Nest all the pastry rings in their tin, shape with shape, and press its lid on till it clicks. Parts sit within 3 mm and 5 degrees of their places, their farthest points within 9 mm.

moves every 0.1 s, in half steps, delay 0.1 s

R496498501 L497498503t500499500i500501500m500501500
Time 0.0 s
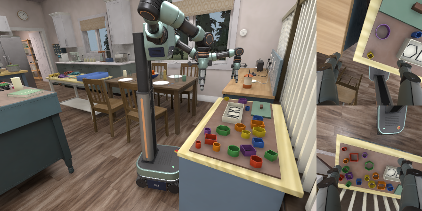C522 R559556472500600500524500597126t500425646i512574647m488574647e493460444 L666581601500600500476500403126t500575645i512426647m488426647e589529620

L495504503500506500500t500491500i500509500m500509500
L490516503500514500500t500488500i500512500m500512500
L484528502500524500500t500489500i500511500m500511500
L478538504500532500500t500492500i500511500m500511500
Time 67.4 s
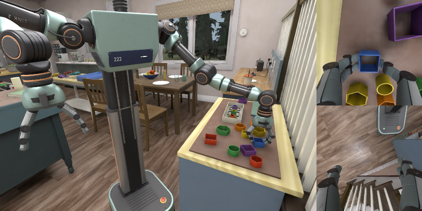C522 R426555348500600500582500557126t500425646i512574647m488574647e359460371 L625623427500600500404500529040t500529645i512472646m488472646e563541472

L499484502
L499466504500498500500
L500442506500492500500
L500428516500484500500
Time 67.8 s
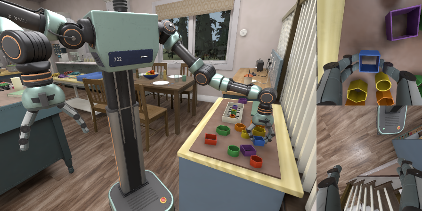C522 R426555347500600500582500557126t500425646i512574647m488574647e359460371 L624619427500600500404500528040t500529645i512472646m488472646e562542474

L504442538500474500500
L505470561500466500500
L509488584500462500500
L510496603500462500500
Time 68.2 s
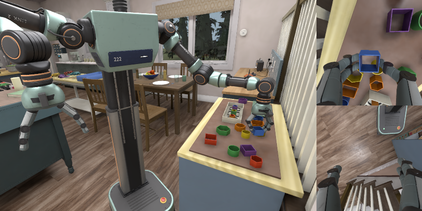C522 R426555348500600500582500557126t500425646i512574647m488574647e359460371 L625609436501600500400501509040t500529645i512472646m488472646e563544484

L512498609500462500500
L511498607501462502500
L511498607499462502500
L512500611498462501500
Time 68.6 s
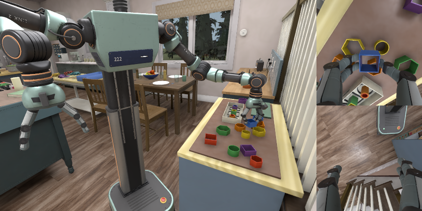C522 R426555348500600500582500557126t500425646i512574647m488574647e359460371 L628609458500600500402500482040t500529645i512472646m488472646e565542504

L512498609500464500500
L512498609500462500500
L511498607500462500500
L510498611500462500500
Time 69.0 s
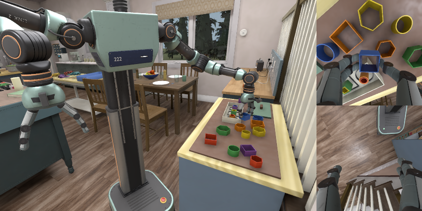C522 R426555348500600500582500557126t500425646i512574647m488574647e359460371 L630609480500600500410500456040t500529645i512472646m488472646e567533523

L509498607500462500500
L510498609500462500500
L511498607500462500500
L511498607500462500500
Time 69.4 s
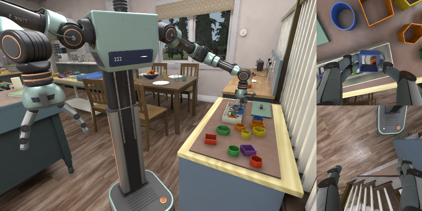C522 R426555348500600500582500557126t500425646i512574647m488574647e359460371 L632610503500600500426500433040t500529645i512472646m488472646e569519536

L509504593500462500500
L505510577500464500500
L503512551500472500500
L501510529502482499500
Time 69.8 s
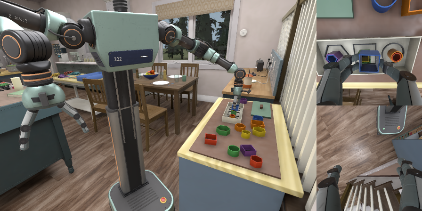C522 R426555348500600500582500557126t500425646i512574647m488574647e359460371 L635611521500600500446500416040t500529645i512472646m488472646e570511540

L499508513
hold
L496500501500500500500
hold
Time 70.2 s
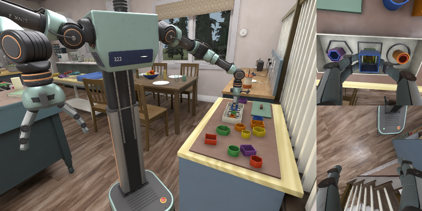C522 R426555348500600500582500557126t500425646i512574647m488574647e359460371 L635613523500600500450500413040t500529645i512472646m488472646e569513540

hold
hold
hold
L498498501
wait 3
L496500501499502498500
L496502501
L498506501499502498500
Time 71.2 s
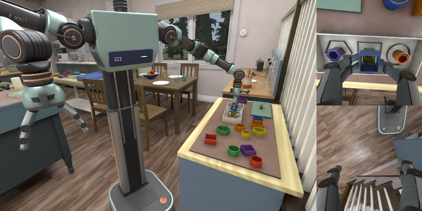C522 R426555348500600500582500557126t500425646i512574647m488574647e359460371 L634613523501600500450501413040t500529645i512472646m488472646e569513540

L500508500
L499510502
L499510502
L496510501
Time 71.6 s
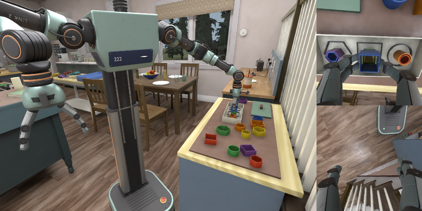C522 R426555348500600500582500557126t500425646i512574647m488574647e359460371 L635615523501600500449501414040t500529645i512472646m488472646e568515540

L498510501
L498510501
L496510501
L498508501
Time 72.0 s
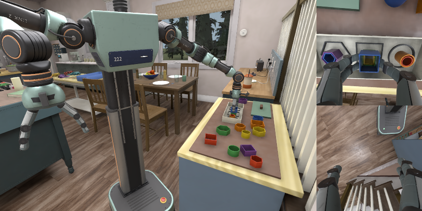C522 R426555348500600500582500557126t500425646i512574647m488574647e359460371 L634618523501600500449500414040t500529645i512472646m488472646e567519538

L498510501
L498510501
L498510501
L498510501
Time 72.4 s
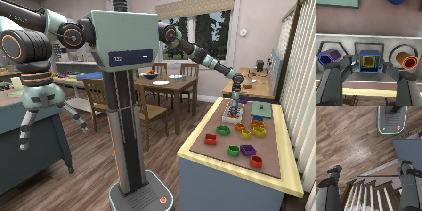C522 R426555348500600500582500557126t500425646i512574647m488574647e359460371 L634620523501600500449500414040t500529645i512472646m488472646e567521537

L498510501
hold
hold
L498498501
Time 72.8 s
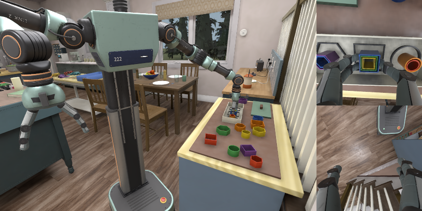C522 R426555348500600500582500557126t500425646i512574647m488574647e359460371 L634622523501600500449501414040t500529645i512472646m488472646e566524535

hold
Lt500491499i500507499m500507499
L498500501t500496499i500503499m500503499
Lt500501500i500499500m500499500
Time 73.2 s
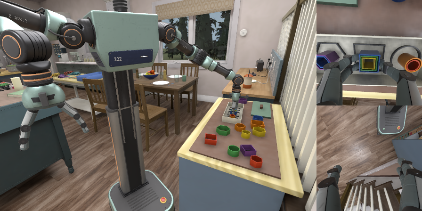C522 R426555348500600500582500557126t500425646i512574647m488574647e359460371 L634622523501600500449501414040t500529645i512472647m488472646e566524535

Lt500502500i500498500m500498500
Lt500503500i500497500m500497500
L498498501t500504500i500496500m500496500
L498494501t500511500i500490500m500490500
L499468498500494500500i500490500m500490500
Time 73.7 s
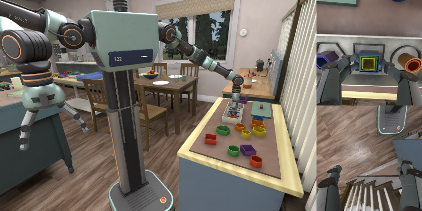C522 R426555348500600500582500557126t500425646i512574647m488574647e359460371 L634622523501600500449501414048t500533645i512468647m488468646e566524535

L498436492501486502500t500508500m500492500
L490436470499484502500
L479462443498486501500
L472486416500488500500
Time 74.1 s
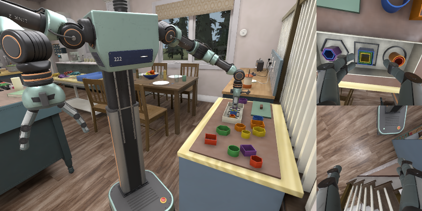C522 R426555348500600500582500557126t500425646i512574647m488574647e359460371 L633613518500600500457500410066t500542645i512459647m488460646e569513540

L470494398500488500500
L466498385498488501500
L466498385498488501500
L465498389500490500500
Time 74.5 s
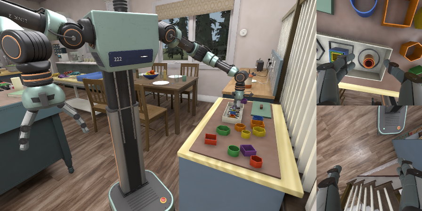C522 R426555348500600500582500557126t500425646i512574647m488574647e359460371 L627612494500600500466500406066t500542645i512459647m488459646e567520537

L465498387500490500500
L466498385500488500500
L466498385500488500500
L466498385500488500500
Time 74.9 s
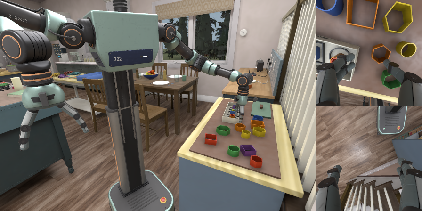C522 R426555348500600500582500557126t500425646i512574647m488574647e359460371 L620612471500600500473500404066t500542645i512459647m488459646e563536524

L466498385500488500500
L467498389500490500500
L465498389500490500500
L465498389500490500500
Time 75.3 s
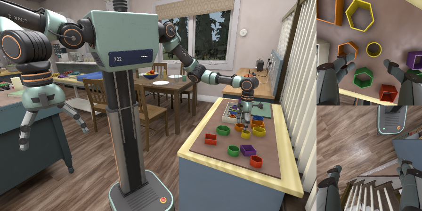C522 R426555348500600500582500557126t500425646i512574647m488574647e359460371 L613612446500600500481500402066t500542645i512459647m488459646e558548504

L465498389500488500500
L468498391498488499500
L467500389498488499500
L471508404500490500500
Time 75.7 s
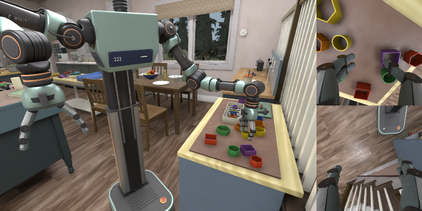C522 R426555348500600500582500557126t500425646i512574647m488574647e359460371 L607612423500600500490500401066t500542645i512459647m488459646e553552482

L477518425500490500500
L487518458
L494510485
hold
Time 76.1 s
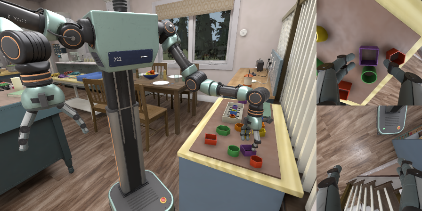C522 R426556347500600500583500557126t500425646i512574647m488574647e359460371 L603615412500600500494500400066t500542645i512459647m488459646e550551471

hold
hold
hold
hold
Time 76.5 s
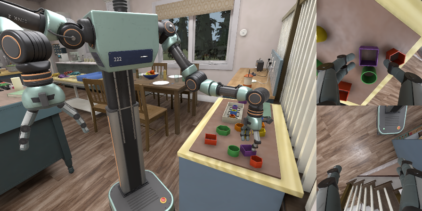C522 R426555348500600500582500557126t500425646i512574647m488574647e359460371 L604615412500600500494500400066t500542645i512459647m488459646e550551471

hold
L501498504
hold
L501500504
hold
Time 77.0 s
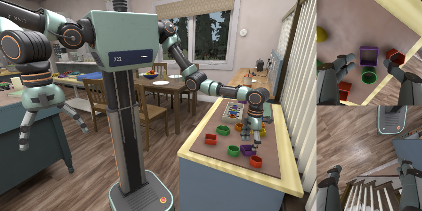C522 R426555347500600500582500557126t500425646i512574647m488574647e359460371 L604615412500600500494500400066t500542645i512459647m488459646e550550471

L501498502
hold
L501504502t500493500i500507500m500507500
L499522502t500495500i500504500m500503500
L499536502t500495500m500503500
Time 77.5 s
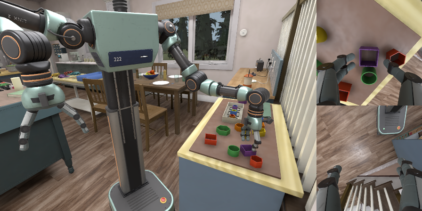C522 R426555347500600500582500557126t500425646i512574647m488574647e359460371 L604616412500600500494500400064t500541645i512460647m488460646e550550471

L499536502t500496500i500504500m500505500
L499526502t500495500i500505500
L499514502i500505500m500505500
L499496502t500495500i500505500m500505500
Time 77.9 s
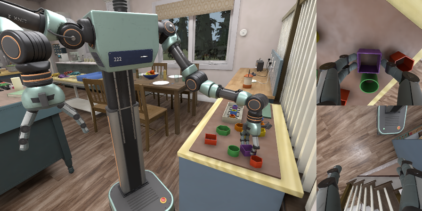C522 R426555347500600500582500557126t500425646i512574647m488574647e359460371 L604623412500600500494500400052t500535645i512465647m488466646e550550470

L501478502t500499500i500501500m500501500
L501458504500502500500t500494499i500504499m500504499
L500438508500510500500t500490498i500507499m500507499
L504432522500514500500t500489498i500508499m500508499
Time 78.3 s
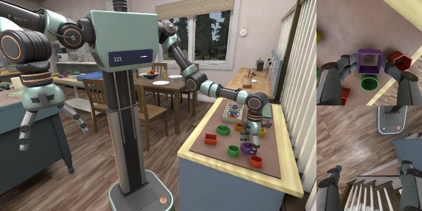C522 R426555347500600500582500557126t500425646i512574647m488574647e359460371 L604618412500600500493500400049t500533645i512467647m488468646e550551472

L512452546500514500500t500488498i500509499m500509499
L521474573500512500500i500509498
L526492594501510502500
L530498608501510502500m500509498
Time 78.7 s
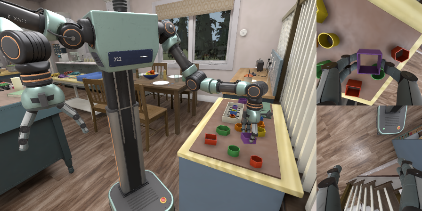C522 R426556347500600500582500557126t500425646i512574647m488574647e359460371 L606609421501600500484500401047t500532645i512468647m488468647e552552480

L532500616500510500500
L532498614500510500500
L531498612500510500500
L531498612500512500500
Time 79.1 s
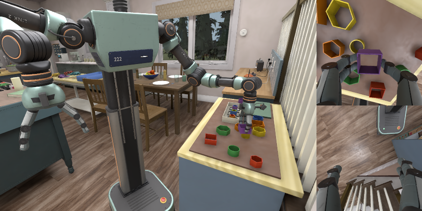C522 R426555348500600500582500557126t500425646i512574647m488574647e359460371 L613609446500600500476500403047t500532645i512468646m488468646e559547507

L531500612500510500500
L532498614500510500500
L531498612500510500500
L530498610500510500500
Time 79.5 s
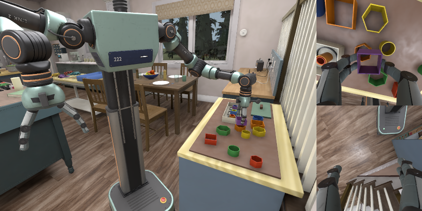C522 R426555348500600500582500557126t500425646i512574647m488574647e359460371 L620609469500600500469500405047t500532645i512468646m488468646e564534526

L531498612500510500500
L529498612500510500500
L530498614500510500500
L529498612500510500500
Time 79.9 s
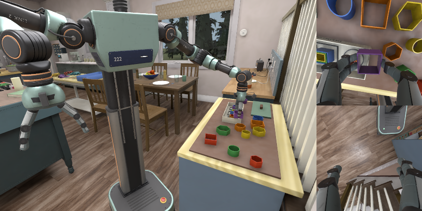C522 R426555348500600500582500557126t500425646i512574647m488574647e359460371 L625609489500600500463500407047t500532645i512468646m488468646e568521536

L531496612500510500500
L529500604500510500500
L524506593500510500500
L518512576500510500500
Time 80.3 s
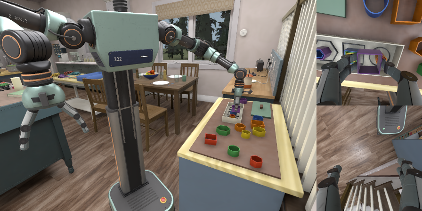C522 R426555348500600500582500557126t500425646i512574647m488574647e359460371 L632610514500600500455500411047t500532645i512468646m488468646e570508540

L510512547502508499500
L504510524
L500506508
L499502502500500500500
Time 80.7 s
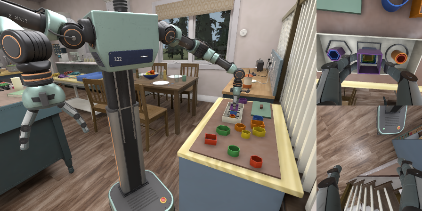C522 R426555348500600500582500557126t500425646i512574647m488574647e359460371 L635612523500600500451500413047t500532645i512468646m488468646e569512540

L498500499
hold
L496498501
hold
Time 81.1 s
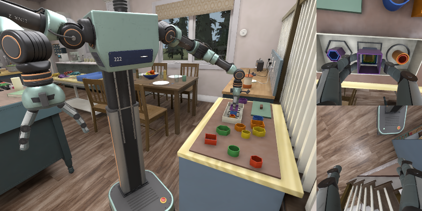C522 R426555348500600500582500557126t500425646i512574647m488574647e359460371 L635613523500600500451500413047t500532645i512468646m488468646e569513540

hold
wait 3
L496498499
hold
hold
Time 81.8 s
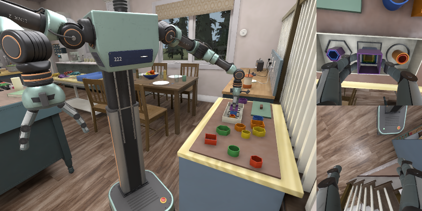C522 R426555348500600500582500557126t500425646i512574647m488574647e359460371 L634613523500600500451500413047t500532645i512468646m488468646e569512540

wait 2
L498500501498502501500
L498502499
L498506501
L499508502
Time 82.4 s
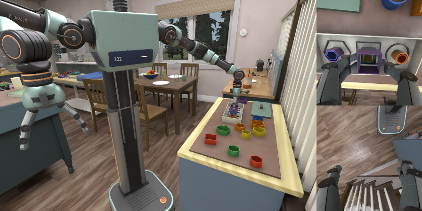C522 R426555348500600500582500557126t500425646i512574647m488574647e359460371 L634613522500600499450499413047t500532645i512468646m488468646e569513540

L498510501
L498510501
L498510501
L499510502
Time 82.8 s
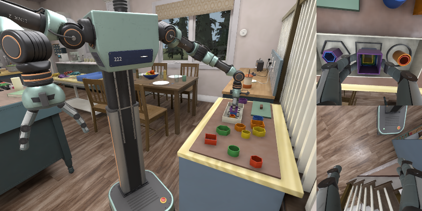C522 R426555348500600500582500557126t500425646i512574647m488574647e359460371 L634616522500600499451499413047t500532645i512468646m488468646e568516539

L498510501
L499510502
L498510501
L498510501
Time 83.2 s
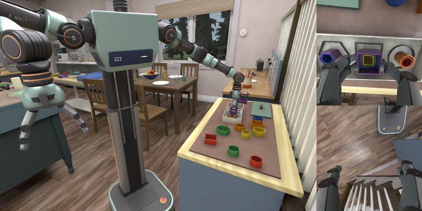C522 R426555348500600500582500557126t500425646i512574647m488574647e359460371 L634619522500600499451499413047t500532645i512468646m488468646e567521537

L499508502
L498510501
L498510501
L498508501
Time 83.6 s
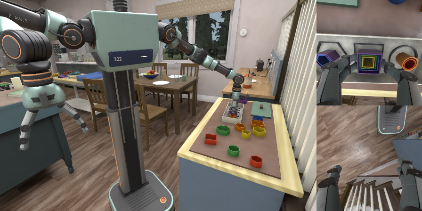C522 R426555348500600500582500557126t500425646i512574647m488574647e359460371 L634621522500600499451499413047t500532645i512468646m488468646e567522536

L498504501
hold
hold
Li500508499
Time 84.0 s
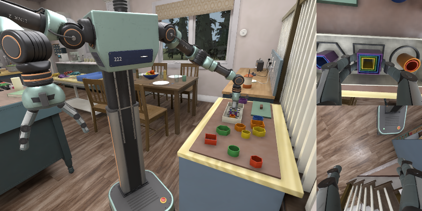C522 R426555348500600500582500557126t500425646i512574647m488574647e359460371 L634622522500600499451499413047t500532645i512468646m488468646e566524535

L501498502t500495499i500504500m500504500
L501500502t500501500i500499500m500499500
Lt500502500i500499500m500498500
L498498501t500503500i500497500m500497500
Lt500504500i500496500m500496500
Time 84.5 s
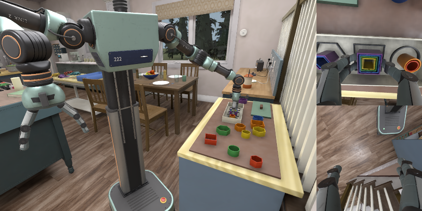C522 R426555348500600500582500557126t500425646i512574647m488574647e359460371 L635622523500600499451499413050t500534646i512467647m488467647e566524534

L501490502t500506500i500494500m500495500
L499462498500506500500i500496500
L497434488502516499500t500503500
L489442464502524499500t500501500
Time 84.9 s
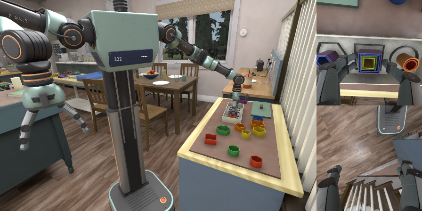C522 R426555348500600500582500557126t500425646i512574647m488574647e359460371 L635620522500600499449499414060t500539646i512462647m488462647e567522536

L480470437500526500500
L477488411498528501500
L477494394498528501500
L475498389500528500500
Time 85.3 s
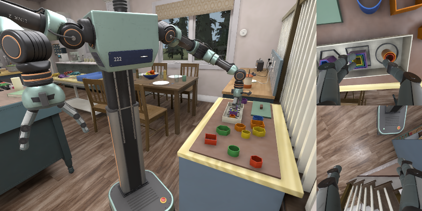C522 R426555348500600500582500557126t500425646i512574647m488574647e359459371 L631612508500600500433500426062t500540645i512461647m488461647e569516538

L475498387500528500500
L474498385500528500500
L473498387500528500500
L473498389500528500500
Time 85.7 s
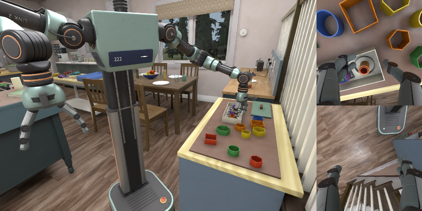C522 R426555348500600500582500557126t500425646i512574647m488574647e359460371 L627612487500600500421500439062t500540645i512461647m488461647e567527531

L475498387500528500500
L474498385498530501500
L473500389500528500500
L478510408500528500500
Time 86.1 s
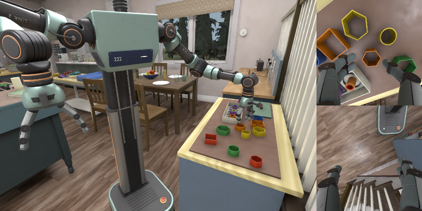C522 R426555348500600500582500557126t500425646i512574647m488574647e359460371 L622612460500600500409500459062t500540645i512461647m488461647e562543511

L484518430500526500500
L491516465
L494510485498506499500
hold
